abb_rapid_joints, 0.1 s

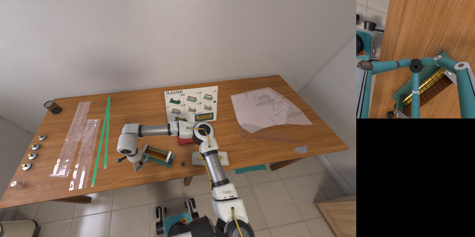R joints 107 4 -92 86 -81 90 -82, 461 161 908, 1 0 -100, 96 -27 1, 19, tips 0 -16 198, 15 8 199, -13 8 198. Torso joints 250. Camera 163 -17 1763, 57 -12 -82, -20 -98 0
MoveAbsJ [106.6,3.8,-91.5,86.1,-81.5,89.5,-82.3], vmax, fine, tool0;
g_MoveTo 19.2;
Set_thumb [0.0,-16.0,197.8];
Set_index [15.1,8.2,198.9];
Set_middle [-12.8,7.6,197.9];
Set_torso [250.0];

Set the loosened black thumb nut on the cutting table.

MoveAbsJ [103.8,3.2,-94.9,91.3,-83.9,85.2,-55.7], vmax, fine, tool0;
g_MoveTo 16.8;
Set_thumb [1.0,5.8,189.9];
Set_index [-18.8,-10.9,182.0];
Set_middle [16.1,-7.2,184.1];
